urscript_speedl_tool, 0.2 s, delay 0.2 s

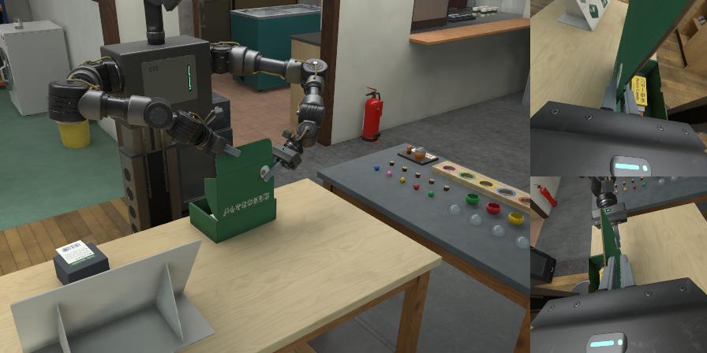R -93 603 1396, 65 57 50, 61 0 -79, 8. L 3 730 1490, -69 50 -53, -61 0 79, 8. Base. Camera 916, 0 44 90, 100 0 0

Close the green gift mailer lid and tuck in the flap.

speedl(in_tool([-0.030, -0.042, 0.019, 0.00, 0.00, 0.00]), a=5) # right
rq_move(176) # right
speedl(in_tool([0.000, 0.000, 0.000, 0.00, 0.00, 0.00]), a=5) # left
rq_move(241) # left
set_base([0.000, 0.000, 0.00])
